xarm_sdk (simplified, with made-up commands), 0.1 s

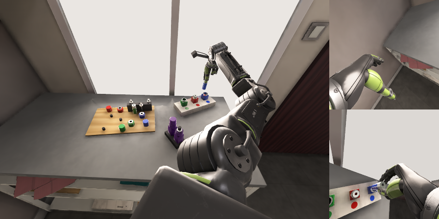R 170 -834 180, -2 1 -100, 21 -98 -1, 16, tips 15 29 125, 24 60 126, 6 60 126, -10 41 59, -21 40 54. L 580 111 232, 0 0 -100, -100 0 0, 96, tips 15 12 123, 21 -106 124, 4 -106 125, -13 -107 122, -28 -104 102. Base. Head -63 41. Camera 60 -78 575, 35 -67 -66, -89 -46 0
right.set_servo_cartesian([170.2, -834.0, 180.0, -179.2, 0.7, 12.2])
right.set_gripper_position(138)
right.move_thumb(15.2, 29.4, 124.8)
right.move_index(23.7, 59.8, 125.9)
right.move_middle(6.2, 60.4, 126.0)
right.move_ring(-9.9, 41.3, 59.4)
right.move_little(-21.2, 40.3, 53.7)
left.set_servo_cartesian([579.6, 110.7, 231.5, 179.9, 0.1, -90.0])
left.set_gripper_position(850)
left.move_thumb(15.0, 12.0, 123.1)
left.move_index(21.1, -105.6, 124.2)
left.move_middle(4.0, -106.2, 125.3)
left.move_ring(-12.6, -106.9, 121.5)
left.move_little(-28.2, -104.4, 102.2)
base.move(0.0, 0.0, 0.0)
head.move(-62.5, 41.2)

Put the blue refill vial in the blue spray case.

right.set_servo_cartesian([156.9, -843.7, 161.4, -179.5, 0.8, 11.0])
right.set_gripper_position(6)
right.move_thumb(15.5, 36.2, 122.7)
right.move_index(23.4, 57.5, 124.7)
right.move_middle(6.1, 57.2, 124.4)
right.move_ring(-10.0, 41.5, 59.3)
right.move_little(-20.7, 40.3, 53.5)
left.set_servo_cartesian([579.4, 110.7, 231.6, 179.9, 0.0, -90.0])
head.move(-62.4, 41.2)
